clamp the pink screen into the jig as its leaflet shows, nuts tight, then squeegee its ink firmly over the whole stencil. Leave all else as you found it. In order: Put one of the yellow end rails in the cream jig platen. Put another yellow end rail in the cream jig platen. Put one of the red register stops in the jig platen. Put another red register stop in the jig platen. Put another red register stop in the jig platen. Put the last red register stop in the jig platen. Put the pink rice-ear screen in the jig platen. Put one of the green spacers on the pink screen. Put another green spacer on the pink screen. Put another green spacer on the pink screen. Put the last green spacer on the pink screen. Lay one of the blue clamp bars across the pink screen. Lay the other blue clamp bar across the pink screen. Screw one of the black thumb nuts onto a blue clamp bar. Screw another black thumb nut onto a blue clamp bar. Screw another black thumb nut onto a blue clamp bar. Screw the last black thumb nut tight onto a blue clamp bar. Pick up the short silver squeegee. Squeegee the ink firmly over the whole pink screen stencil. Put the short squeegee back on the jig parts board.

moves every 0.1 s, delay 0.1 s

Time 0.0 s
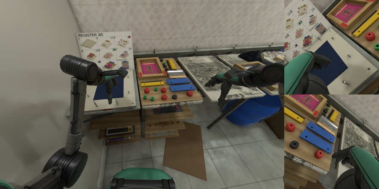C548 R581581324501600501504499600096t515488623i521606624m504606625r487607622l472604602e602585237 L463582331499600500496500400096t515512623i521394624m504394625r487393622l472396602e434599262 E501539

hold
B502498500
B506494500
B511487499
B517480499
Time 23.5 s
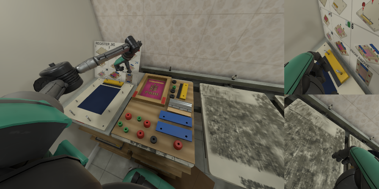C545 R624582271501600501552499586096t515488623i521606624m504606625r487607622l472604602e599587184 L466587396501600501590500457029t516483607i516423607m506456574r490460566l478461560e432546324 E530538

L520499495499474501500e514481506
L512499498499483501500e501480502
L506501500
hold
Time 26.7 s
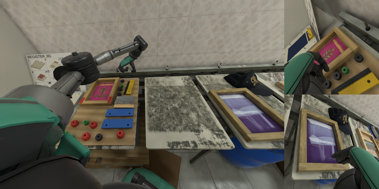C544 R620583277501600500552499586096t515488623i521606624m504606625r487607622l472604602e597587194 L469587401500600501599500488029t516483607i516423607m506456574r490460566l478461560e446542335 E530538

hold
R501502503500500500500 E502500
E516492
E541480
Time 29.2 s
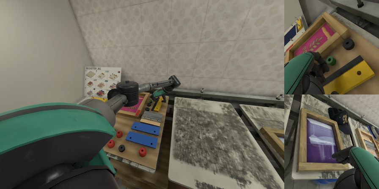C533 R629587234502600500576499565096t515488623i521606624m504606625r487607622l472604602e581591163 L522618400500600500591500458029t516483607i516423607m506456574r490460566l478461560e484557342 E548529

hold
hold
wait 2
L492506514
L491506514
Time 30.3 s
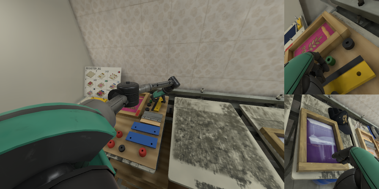C533 R629587234502600500576499565096t515488623i521606624m504606625r487607622l472604602e581591163 L521619400500600500591500458029t516483607i516423607m506456574r490460566l478461560e484558342 E548529

L498503505
hold
hold
hold
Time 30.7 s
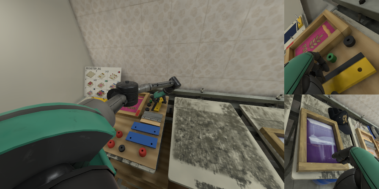C533 R629587234502600500576499565096t515488623i521606624m504606625r487607622l472604602e581591163 L522618398500600500591500459029t516483607i516423607m506456574r490460566l478461560e483557342 E548529

hold
hold
L497504511
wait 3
L495505512
L494511513500496501500
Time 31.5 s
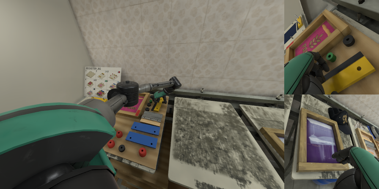C533 R629587234502600500576499565096t515488623i521606624m504606625r487607622l472604602e581591163 L523618398500600500591500459029t516483607i516423607m506456574r490460566l478461560e484557342 E548529

L492518514
L492522514500495501500
L491521514
L492515514
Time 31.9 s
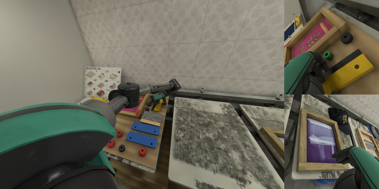C533 R629587234502600500576499565096t515488623i521606624m504606625r487607622l472604602e581591163 L522623398500600500591500459029t516483607i516423607m506456574r490460566l478461560e485559341 E548529

hold
hold
L493507514i500499502
L493506514
hold
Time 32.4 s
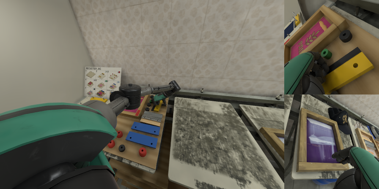C533 R629587234502600500576499565096t515488623i521606624m504606625r487607622l472604602e581591163 L522625398500600500591500459028t516483607i516423606m506456574r490460566l478461560e486560341 E548529

Li499499502
Li499499502
L493505514t500497500i500502502
L493506514t501495500i501504501
L493507514i501505500
L493508514t501497500i501505500
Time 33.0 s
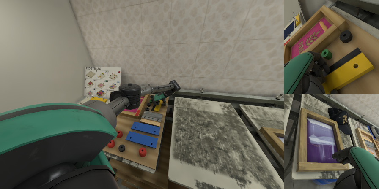C533 R629587234502600500576499565096t515488623i521606624m504606625r487607622l472604602e581591163 L522624398500600500591500459024t516480607i517426607m506456574r490460566l478461560e486560341 E548529

Lt500502500i500505500
Li500504501
Lt500501500i500500501
Lt500495499i500502500m500500499r500500499l501500499
Lt501490498i501506498m500500497r500500497l501500497
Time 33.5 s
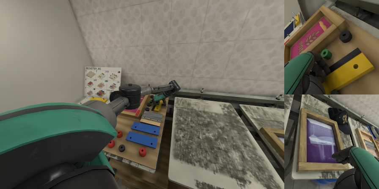C533 R629587234502600500576499565096t515488623i521606624m504606625r487607622l472604602e581591163 L522625398500600500591500459023t516482607i517431607m506456574r490460566l478461560e486560341 E548529

Lt501488497i502510497
L492505514m500500497r500500497l501500497
L493496513t501488496i502512496m500500497r500500497l501499497
L495485512500496501500m500500497
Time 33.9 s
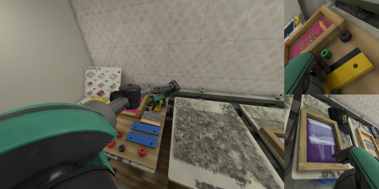C533 R629587234502600500576499565096t515488623i521606624m504606625r487607622l472604602e581591163 L522625398500600500591500459020t517479607i518431607m506456571r490460563l479461556e486560341 E548529

L496475512500497501500m500500497r500500497l500500498
L496471510t500489497m500500497r500499497l500500498
L495468507500499500500
L492468503500503500500m500500497r500499498l500499498
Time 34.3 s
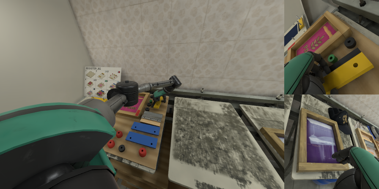C533 R629587234502600500576499565096t515488623i521606624m504606625r487607622l472604602e581591163 L522615398500600500591500459020t517478607i517430608m506456567r490460559l479461553e483556342 E548529

L479473496500510500500
L463480490500517500500e408479505
L450489485499522500500m500499498r499499499l500499499e395479495
L443497482499525499500e392478482
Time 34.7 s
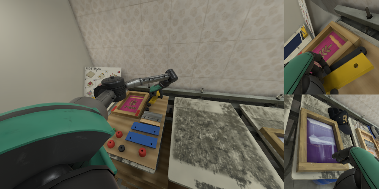C533 R629587234502600500576499565096t515488623i521606624m504606625r487607622l472604602e581591163 L513603396500600502585501448020t517478607i517430608m506456564r490459557l479460552e465551346 E548529

L443502482499525500500
L448503483499524500500r500498499l500499500
L459502486499519500500
L470502490499514500500
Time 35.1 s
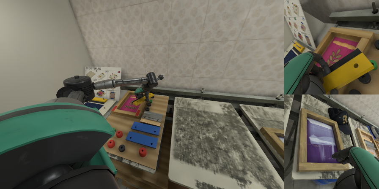C533 R629587234502600500576499565096t515488623i521606624m504606625r487607622l472604602e581591163 L490602389501600502563501422020t517478607i517430608m506455562r490458556l478459551e433545340 E548529

L484501496499508500500
hold
hold
hold
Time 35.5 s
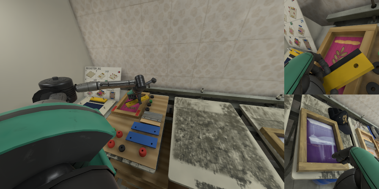C533 R629587234502600500576499565096t515488623i521606624m504606625r487607622l472604602e581591163 L482602386501600501552501414020t517478607i517430608m506455562r490457556l478458551e422542334 E548529

hold
hold
L500501503
L500501504
hold
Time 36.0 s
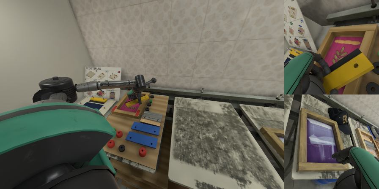C533 R629587234502600500576499565096t515488623i521606624m504606625r487607622l472604602e581591163 L482602386501600501552500414020t517478607i517430608m506455562r490457556l478458551e423542334 E548529

L500501503
hold
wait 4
Re491503491 Le479497484
hold
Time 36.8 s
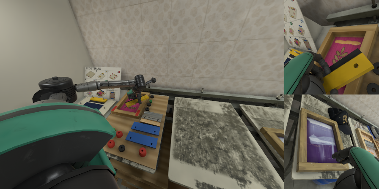C533 R629587234502600500576499565096t515488623i521606624m504606625r487607622l472604602e581591163 L481602386501600501552500414020t517478607i517430608m506455562r490457556l478458551e422542334 E548529

hold
Re492503492 Le479503483
hold
hold
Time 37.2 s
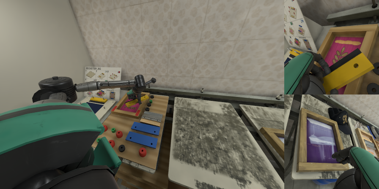C533 R629587234502600500576499565096t515488623i521606624m504606625r487607622l472604602e581591163 L481602386500600501552501415020t517478607i517430608m506455562r490457556l478458551e422541334 E548529

Re492502491 Le478509483
L501501503
Le479512482
L502504502e479515482
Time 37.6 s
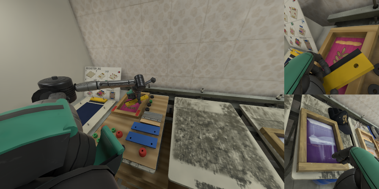C533 R629587234502600500576499565096t515488623i521606624m504606625r487607622l472604602e581591163 L481601386501600501552500415020t517478607i517430608m506455562r490457556l478458551e422541334 E548529

Re493501489 L504503503499501500500e479518483
Le480518482
hold
hold
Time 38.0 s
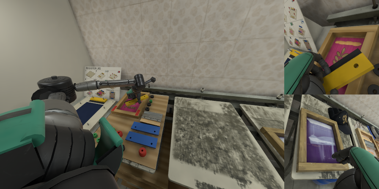C533 R629587234502600500576499565096t515488623i521606624m504606625r487607622l472604602e581590162 L481601387501600501552500414020t517478607i517430608m506455562r490457556l478458551e422541334 E548529

L504504502
hold
hold
hold
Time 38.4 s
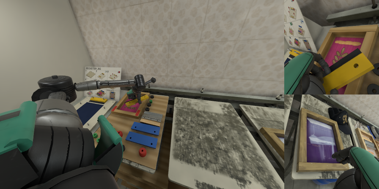C533 R629587234502600500576499565096t515488623i521606624m504606625r487607622l472604602e581591162 L482602386501600501552500414020t517478607i517430608m506455562r490457556l478458551e423540334 E548529

hold
L504502503
L503500504
L503499504
L502498505500501500500
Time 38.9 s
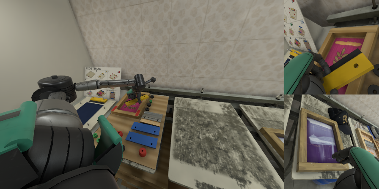C533 R629587234502600500576499565096t515488623i521606624m504606625r487607622l472604602e581591163 L481601387501600501552500414020t517478607i517430608m506455562r490457556l478458551e422540334 E548529

L502496506
L502495507499502500500e479519483
L503494507499502500500e480515484
L503493508500502501500e479513484
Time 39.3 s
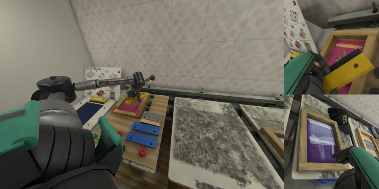C533 R629587234502600500576499565096t515488623i521606624m504606625r487607622l472604602e581591163 L481598389501600500550500414020t517478607i517430608m506455562r490457556l478458551e422541334 E548529

L504491508500503500500e480511484
L506491508500503500500e480509486
L508490507500504500500e483507487
L509491507499504500500e484506488
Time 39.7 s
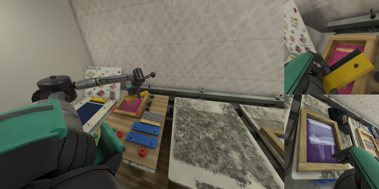C533 R629587234502600500576499565096t515488623i521606624m504606625r487607622l472604602e581591163 L482594391501600501547501412020t517478607i517430608m506455562r490457556l478458551e423540334 E548529

L512491507499504500500e484504489
L514493506500505500500e486504489
L515493505500505500500
L516494504500505500500i502513494
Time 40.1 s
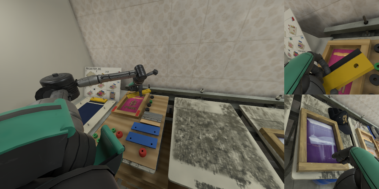C533 R629587234502600500576499565096t515488623i521606624m504606625r487607622l472604602e581591163 L486590393500600501542501409020t517478607i517430608m506455562r490457556l478458551e425539336 E548529

L518496503499505500500
L519498502499506500500e487509492
L519499502500506500500e487508491
L518501501500505500500e487508491
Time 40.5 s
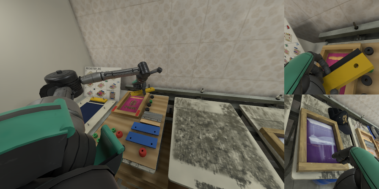C533 R629587234502600500576499565096t515488623i521606624m504606625r487607622l472604602e581590163 L493587393500600501535500406020t517478607i517430608m506455562r490457556l478458551e428537338 E548529

L518500501500504499500e487505491
Re491503491 L515505500499504500500e486523492
L514505500500503500500e486527491
L512508501500503500500e485530490
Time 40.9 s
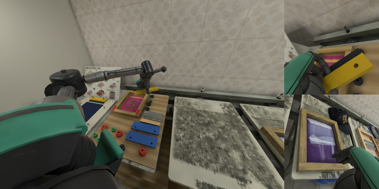C533 R628586234502600500576499565096t515488623i521606624m504606625r487607622l472604602e581591163 L499587392501600501529501404020t517478607i517430608m506455562r490457556l478458551e431538339 E548529

L512511502e485528490
L510514502499502499500e484528489
L506516503e482523488
L501514504499499498500e480515487
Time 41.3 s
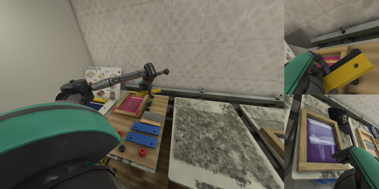C533 R629587234502600500576499565096t515488623i521606624m504606625r487607622l472604602e581591163 L502590391500600501526501403020t517478607i517431608m506455562r490457556l478458551e434549340 E548529

L497511505500498498500e477504487
L495507507501497499500e475494488
L492508507501496499500e473490488
L488509508500495499500e472491487
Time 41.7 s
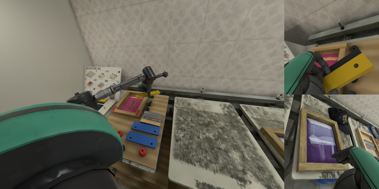C533 R629587234502600500576499565096t515488623i521606624m504606625r487607622l472604602e581591163 L500594391500600500528500404020t517478607i517431608m506455562r490457556l478458551e435562337 E548529

L487509509500495499500e472492487
L487508509500496500500e473493487
L487511507499496501500e473494486
L488512505499496501500e474496486
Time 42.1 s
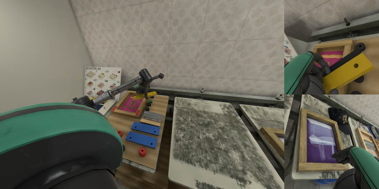C533 R629587234502600500576499565096t515488623i521606624m504606625r487607622l472604602e581591163 L495597392501600500532500405020t517478607i517431608m506455562r490457556l478458551e432566334 E548529

L490512504499496501500e476497486
L492514502e478499486
L494514501498498502500e479500485
L495514500
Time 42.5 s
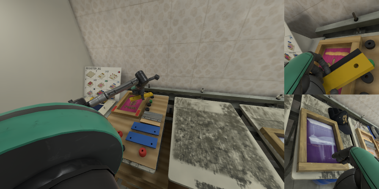C533 R629587234502600500576499565096t515488623i521606624m504606625r487607622l472604602e581591163 L488599393501600501537500407020t517478607i517431608m506455562r490457556l478458551e428567332 E548529

L497515500497499502500
L500515499
L503515498497500503500
L506514498
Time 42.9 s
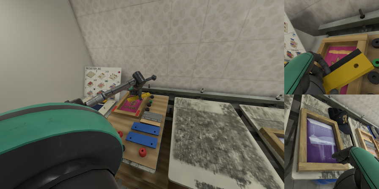C533 R629587234502600500576499565096t515488623i521606624m504606625r487607622l472604602e581591163 L484600394501600500539500408020t517478607i517431608m506455562r490457556l478458551e426566331 E548529

hold
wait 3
L509514497
L510515496
hold
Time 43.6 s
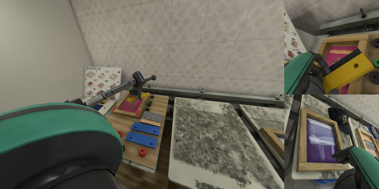C533 R629587234502600500576499565096t515488623i521606624m504606625r487607622l472604602e581591163 L484600394500600501540501408020t517478607i517431608m506455562r490457556l478458551e426566331 E548529

hold
hold
L500511492498502501500
L488505488499502499500
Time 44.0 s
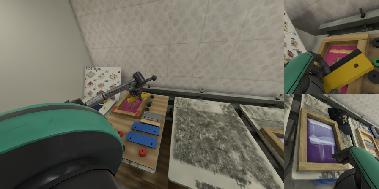C533 R629587234502600500576499565096t515488623i521606624m504606625r487607622l472604602e581591163 L484600393500600501540500408020t517478607i517431608m506455562r490457556l478458551e426566330 E548529

L469504480500502500500e462523452
L454502474e461537434
L442501469500501501500e464542419
L438502467499501501500e469538410
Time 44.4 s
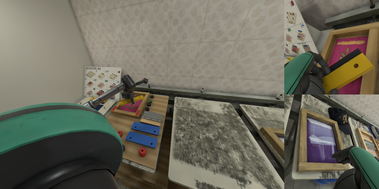C533 R629587234502600500576499565096t515488623i521606624m504606625r487607622l472604602e581591163 L469600384501600501537501407020t517478607i517431608m506455562r490457556l478458551e415571319 E548529

L438503467499503501500e475529406
L439503468499504500500e483521405
L439503469499505500500e490514405
L439503471500506501500e497507409
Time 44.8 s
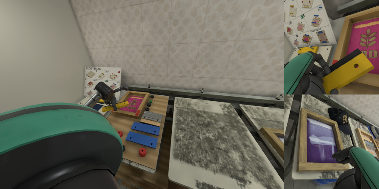C533 R629587234502600500576499565096t515488623i521606624m504606625r487607622l472604602e581591163 L443600371502600501533500406020t517478607i517431608m506455562r490457556l478458551e405581291 E548529

L439503473500508501500e503501415
L438503474499509500500
L437502477499511499500
L435503480500513499500
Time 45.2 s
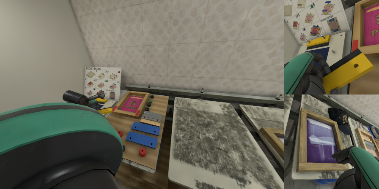C533 R629587234502600500576499565096t515488623i521606624m504606625r487607622l472604602e581591163 L417601360501600500522500402020t517478607i517431608m506455562r490457556l478458551e404582265 E548529

L434503483500514500500
L433502485500516500500e506498480
L433502488499519500500e501500496
L434504490499522499500
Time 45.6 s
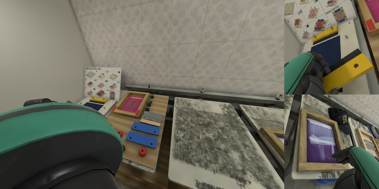C533 R629587234502600500576499565096t515488623i521606624m504606625r487607622l472604602e581591163 L389601353502600501501500400020t517478607i517431608m506455562r490457556l478458551e404579254 E548529

L436504493500523500500
L441506494500522500500
L459514496500516501500
L479521499500509501500
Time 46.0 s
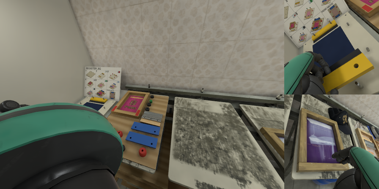C533 R629587234502600500576499565096t515488623i521606624m504606625r487607622l472604602e581591163 L363603350503600500471500404020t517478607i517431608m506455562r490457556l478458551e400574262 E548529

L493518500t501490497i502513493
hold
hold
hold
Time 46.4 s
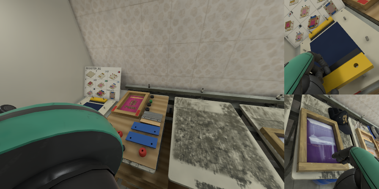C533 R629587234502600500576499565096t515488623i521606624m504606625r487607622l472604602e581591163 L360608350502600500467500406020t517478607i517431607m506455562r490457556l478458551e399574265 E548529

hold
hold
L500501501
hold
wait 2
